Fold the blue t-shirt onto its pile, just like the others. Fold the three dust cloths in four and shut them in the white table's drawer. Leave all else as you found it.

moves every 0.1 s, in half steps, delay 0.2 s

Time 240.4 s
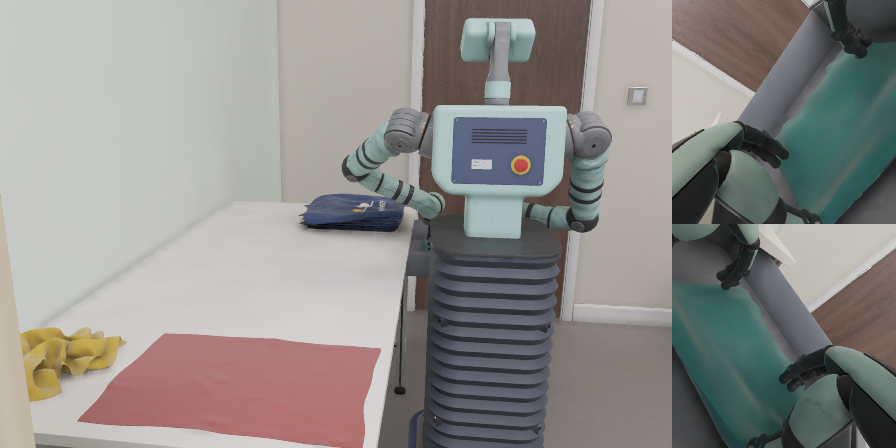C515 R622655776502599514488486598059t513503604i517575605m504575606e683611700 L583655782493598516478514403060t513497605i517425606m503425605e516581742

R500492494 L500492494
R500488496 L500488494
R500478496 L502478496e498486508
R502464496 L502462496e496478510
R502448496 L502448496e490474508
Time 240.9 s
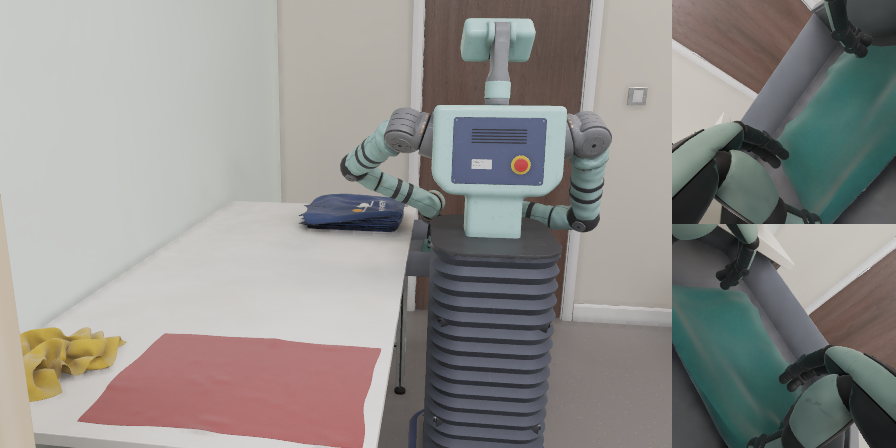C515 R622652775502599514488486598059t513503604i517575605m504575606e683611700 L583652781493599516478514403059t513497605i517425606m503425605e514580741

R502434496 L500434496e488468509
R504426494 L502426494e487464511
R512424493 L502422494e489462511
R522428493 L502422496e491460510
R532432492496504500500 L504428498496500500500
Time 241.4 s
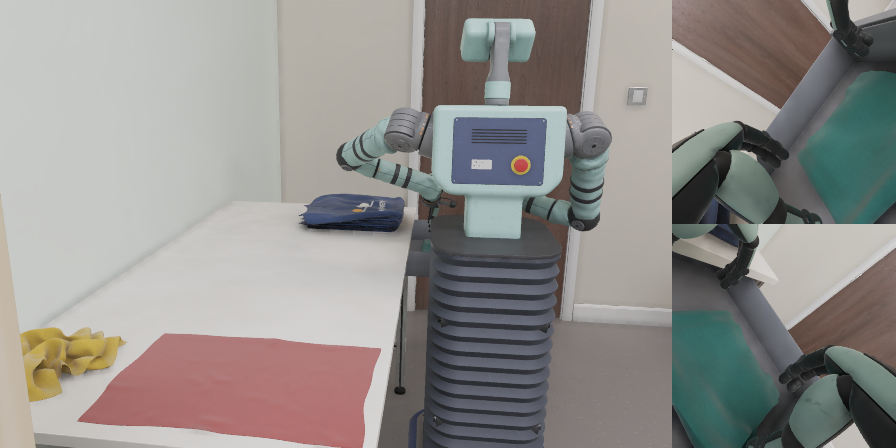C515 R623636774502599514488486598059t513503604i517575605m504575606e684611701 L583636780493598516478514403059t513497605i517425606m503425605e511572744

R542436492494510500500 L504438498492500498500
R548440492492512502500e504496502 L504446500492498496500
R554444491492512502500 L504448502492498496500
R558448493492512500500 L502448502492498496500
R560450493492512500500 L504448500492498496500
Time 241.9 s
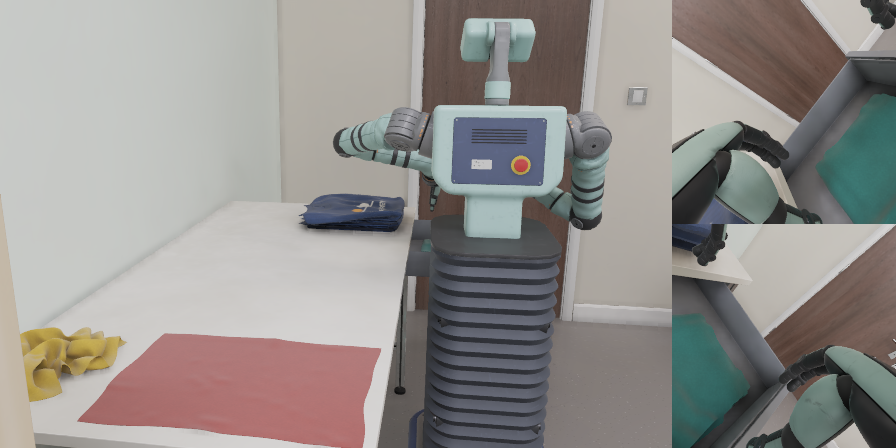C515 R634619772501600509495491599059t513503604i517575606m504576606e685610702 L584619780495599511479509403059t513497605i517425606m503425605e509561746

R560450491494512500500 L504448500492498496500
R560450491494510500500 L504448502492500496500
R554456493494510500500 L504454502494500496500
R544464494494508500500e497492514 L502462500494498496500
R530472495496506500500 L502472500
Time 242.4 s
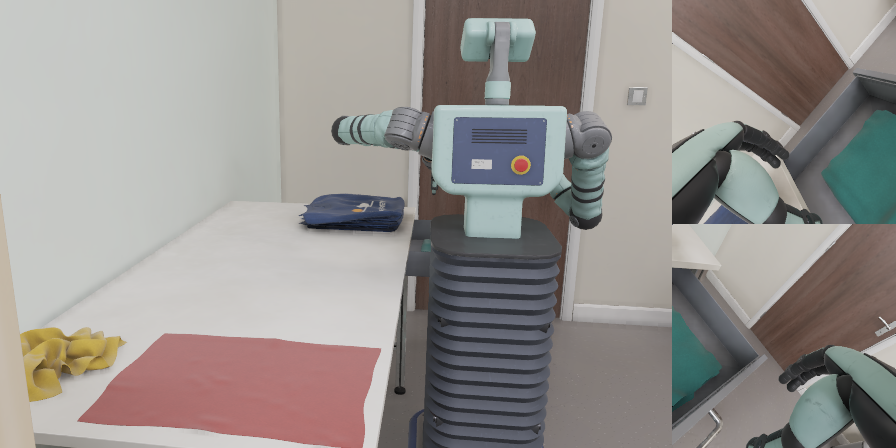C515 R650605770500600503505497600059t513503604i517575606m504576606e686610702 L585605781498600503480503402059t513497605i517425606m503425605e507552747

R518482497498504500500 L500482500498500498500
R508490498498502500500 L500490498
hold
hold
hold
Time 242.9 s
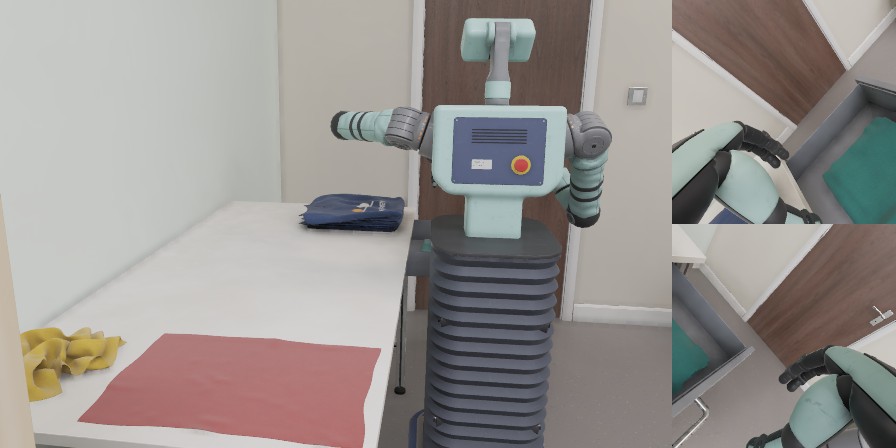C515 R656600770500600500509500600059t513503604i517575606m504576606e685609704 L585601781500600500481500402059t513497605i517425606m503425605e507548747

hold
hold
L502498498
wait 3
B496499500
B488496500
B480494500
B472492500
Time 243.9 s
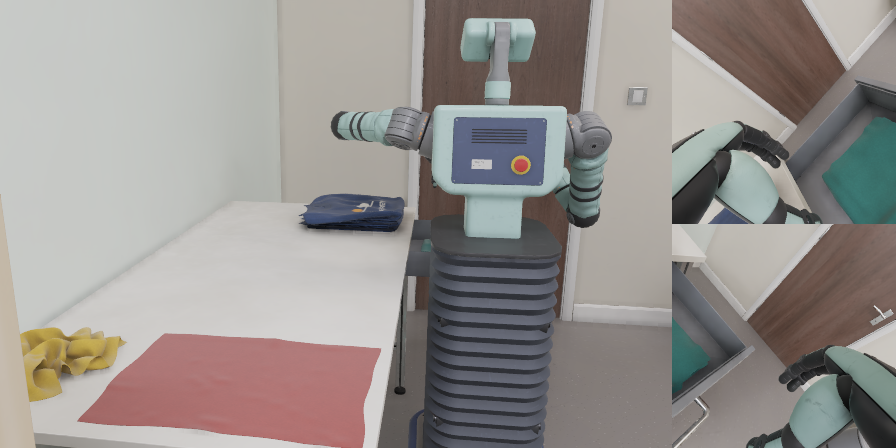C515 R656601770500600500509500600059t513503604i517575606m504576606e685609703 L586601781500600500481500402059t513497605i517425606m503425605e507548746

B464489500
B457487500
L504496496 B451486500
B446484501
B441482501
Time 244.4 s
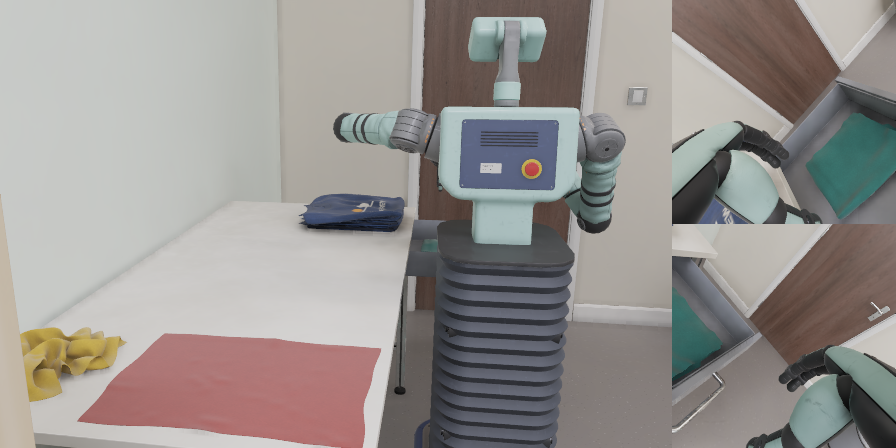C515 R658601752500600500509500600059t513503604i517575606m504576606e687609686 L588601763500600500481500402059t513497605i517425606m503425605e510548729

B438481500
B436481500
B435481500
B434481500
B435481500
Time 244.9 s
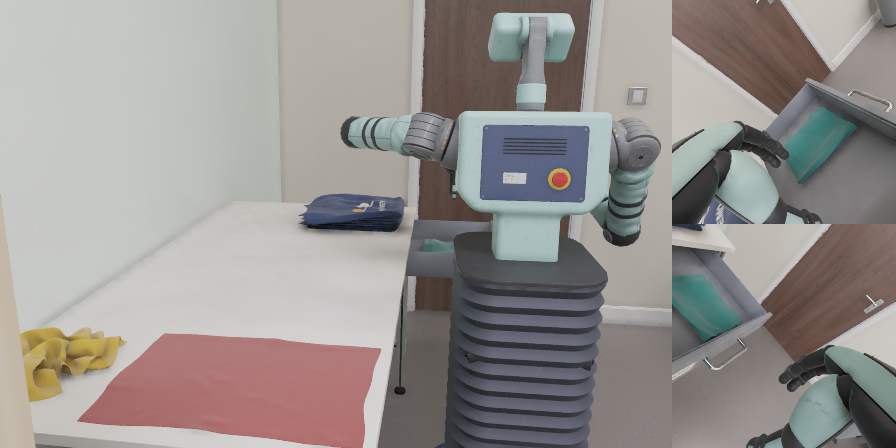C515 R663601717500600500508500600059t513503604i517575606m504576606e692609652 L593601729500600500481500402059t513497605i517425606m503425605e515548695

B438481500
B441482500
B446484500
B451485500
B457487501
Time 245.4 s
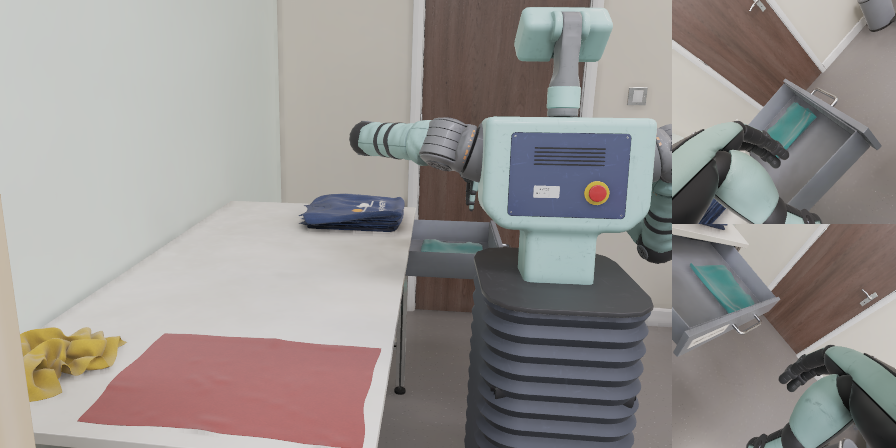C515 R669600681500600500508500600059t513503604i517575606m504576606e698609616 L599600692500600500481500402059t513497605i517425606m503425605e520548658

B463489501
B471492500
B479494500
B487496500
hold
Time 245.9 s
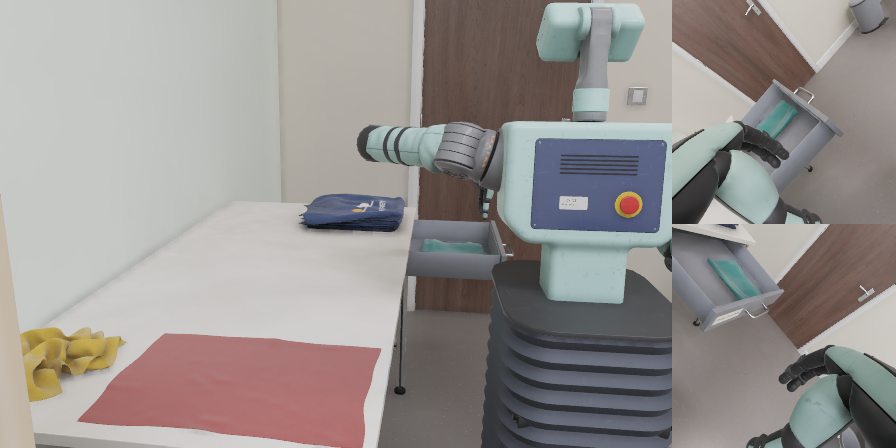C515 R673600658500600500508500600059t513503604i517575606m504576606e702608593 L603600669500600501481501402059t513497605i517425606m503425605e524548635

B500501504
B500504510
B498506517
B497508523
B497510530
